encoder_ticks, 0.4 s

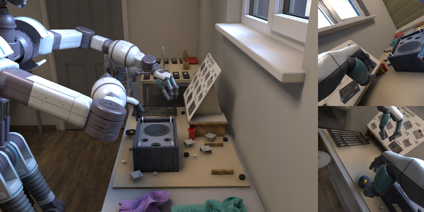R joints 80 13 -96 116 31 -81 77, 475 224 955, 1 0 -100, 87 50 0, 74, tips 21 11 153, 33 105 155, 9 105 155. L joints 83 75 -91 98 -30 24 103, 686 353 1037, 31 -36 -88, -58 67 -47, 23, tips 22 -37 153, 33 -80 155, 9 -80 155. Torso joints 552. Base. Camera 657 -1186 1588, -2 93 -37, 100 1 -3
2957,2201,959,3373,2399,1130,2928,74,21,11,153,33,105,155,9,105,155,2989,2900,1016,3164,1708,2326,3223,23,22,-37,153,33,-80,155,9,-80,155,552,0,0,2048

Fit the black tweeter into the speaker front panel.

2930,2200,931,3345,2366,1165,2928,74,21,11,153,33,105,155,9,105,155,2989,2900,1016,3164,1708,2325,3224,23,22,-37,153,33,-80,155,9,-80,155,552,0,0,2048
